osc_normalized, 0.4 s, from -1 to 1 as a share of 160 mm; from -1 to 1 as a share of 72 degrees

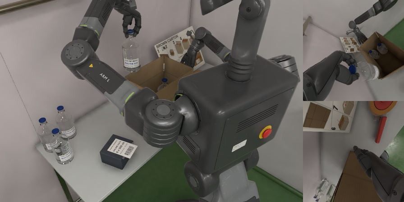R 587 -216 981, 5 96 -29, -1 -29 -96, 28, tips 55 104 74, 26 140 101, 4 154 102, -18 145 97, -40 123 85. L 545 53 1254, 11 14 -98, -27 96 11, 21, tips 17 -29 124, 25 -65 125, 7 -64 126, -10 -43 56, -22 -41 51. Base. Camera -367 460 1705, 67 -37 -64, -49 -87 -2

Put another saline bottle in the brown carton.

[-0.001, -0.004, -0.001, 0.000, 0.000, 0.000, 0.41, 0.000, 0.000, 0.000, 0.000, 0.000, 0.000, 0.000, 0.000, 0.000, 0.000, 0.000, 0.000, 0.000, 0.000, 0.000, -0.190, -0.485, -0.169, 0.000, 0.000, -0.100, 0.88, 0.000, 0.000, 0.000, 0.000, 0.000, 0.000, 0.000, 0.000, 0.000, 0.000, 0.000, 0.000, 0.000, 0.000, 0.000, 0.000, 0.000, 0.000]
